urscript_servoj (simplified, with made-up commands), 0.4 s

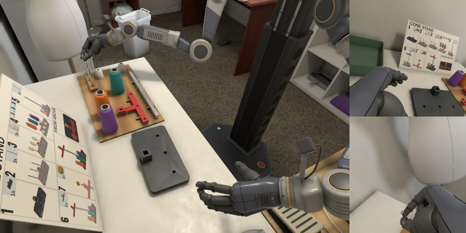R joints -11 30 58 82 -7 -38 46, 607 -470 113, 80 13 -59, 16 -99 0, 0, tips 15 39 124, 16 56 125, 6 44 68, -10 40 60, -21 40 54. L joints 65 65 -80 58 126 -62 -14, 573 298 170, -9 -82 -57, -99 11 0, 96, tips 15 12 123, 21 -106 124, 4 -106 125, -13 -107 122, -28 -104 102. Torso joints 607. Base. Camera 843 442 663, -44 -53 -72, -79 61 3
right: servoj([-0.1906, 0.5315, 1.0054, 1.4250, -0.1292, -0.6689, 0.7953])
right: rq_move(255)
right: set_thumb([0.015, 0.039, 0.124])
right: set_index([0.016, 0.056, 0.125])
right: set_middle([0.006, 0.044, 0.068])
right: set_ring([-0.010, 0.040, 0.060])
right: set_little([-0.021, 0.040, 0.054])
left: servoj([1.1334, 1.1333, -1.4021, 1.0126, 2.1999, -1.0806, -0.2492])
left: rq_move(0)
left: set_thumb([0.015, 0.012, 0.123])
left: set_index([0.021, -0.106, 0.124])
left: set_middle([0.004, -0.106, 0.125])
left: set_ring([-0.013, -0.107, 0.122])
left: set_little([-0.028, -0.104, 0.102])
set_torso([0.607])
set_base([0.000, 0.000, 0.0000])

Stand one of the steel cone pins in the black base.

right: servoj([-0.1916, 0.5541, 0.9995, 1.4637, -0.1492, -0.7196, 0.7976])
right: set_thumb([0.016, 0.052, 0.119])
right: set_index([0.018, 0.044, 0.120])
right: set_middle([0.006, 0.044, 0.064])
right: set_ring([-0.010, 0.041, 0.057])
right: set_little([-0.021, 0.041, 0.051])
